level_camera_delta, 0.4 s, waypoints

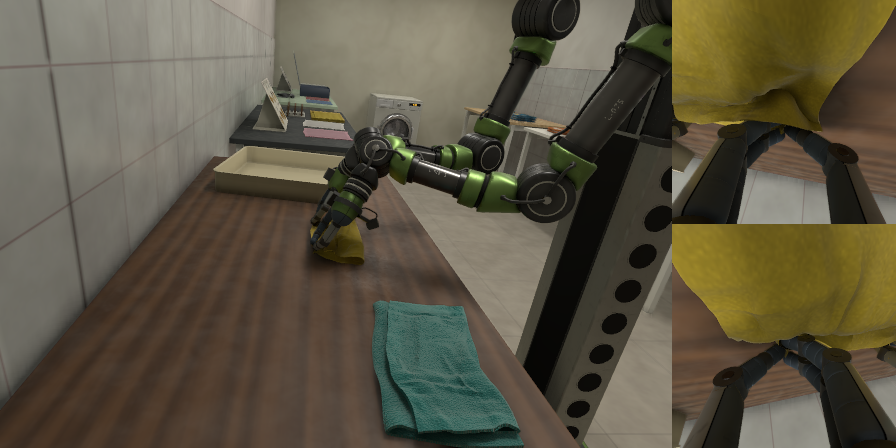R -7 399 1013, -42 87 -25, 24 -16 -96, 0, tips 0 -7 146, 12 6 147, -12 6 148. L 0 399 865, -45 87 19, -12 15 -98, 0, tips 0 8 145, 12 -5 147, -12 -5 147. Base. Camera 1249, 4 37 93, 99 -10 0

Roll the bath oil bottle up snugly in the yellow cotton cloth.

R516481501498500535500t500513494i500490495m500488495 L517482501499500535500t500488495i500510495m500510495 B500500500
